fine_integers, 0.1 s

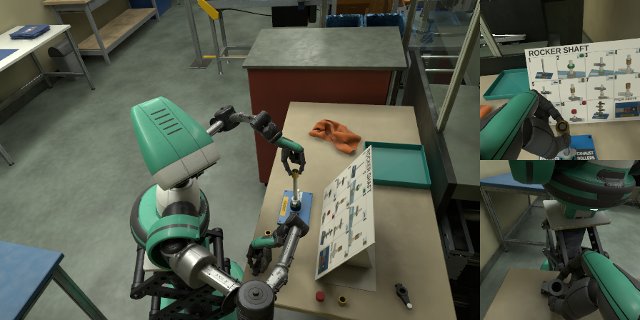R 294 -189 865, -30 -41 -86, -81 58 0, 14, tips 15 26 124, 16 67 125, 7 44 73, -9 40 65, -21 39 58. L 486 51 1061, -4 -50 -86, -100 8 -1, 9, tips 16 -30 124, 15 -64 125, 7 -45 63, -10 -43 56, -22 -42 51. Base. Camera 293 -817 1922, 0 75 -66, 99 -10 -12
29437,-18902,86469,12099,-23597,3255,1386,1549,2647,12417,1562,6670,12505,664,4397,7265,-945,4027,6459,-2133,3902,5829,48571,5068,106122,18390,-19949,5029,878,1565,-3048,12418,1505,-6391,12524,668,-4460,6251,-1007,-4320,5612,-2211,-4219,5108,0,0,0

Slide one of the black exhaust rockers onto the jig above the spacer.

29432,-18891,86490,12100,-23592,3249,0,1549,3347,12217,1662,6070,12305,664,4397,6965,-945,4027,6159,-2022,3898,5638,48546,5150,102483,18383,-19949,5030,0,1789,-5024,11795,1803,-4421,11838,664,-4464,6245,-1016,-4340,5601,-2175,-4226,5112,1,-2,1
